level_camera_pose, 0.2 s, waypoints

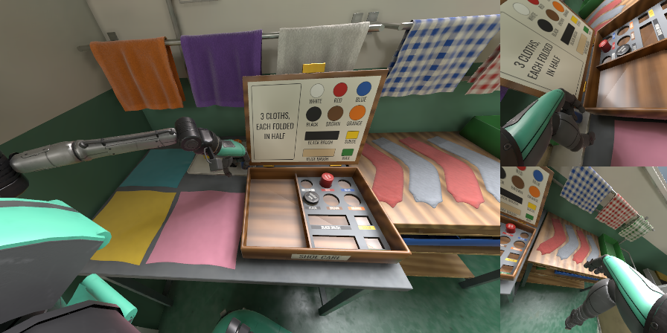R 490 151 60, 0 100 0, 43 0 90, 96, tips 15 -12 123, 21 106 124, 4 106 125, -13 107 122, -28 104 102. L -67 388 408, -4 99 14, -85 4 -53, 27, tips 15 -18 124, 15 -76 125, 6 -43 74, -10 -40 66, -21 -39 59. Base. Head 26 35. Camera 491, -4 68 74, 100 6 0
R622538265500600500543500590096t500500500i500500500m500500500r500500500l500500500 L483597352496599514415504447027t500500500i500500500m500500500r500500500l500500500 B500500500 E500500

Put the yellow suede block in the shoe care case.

L474597356497599515412505452027i500501501l499500500
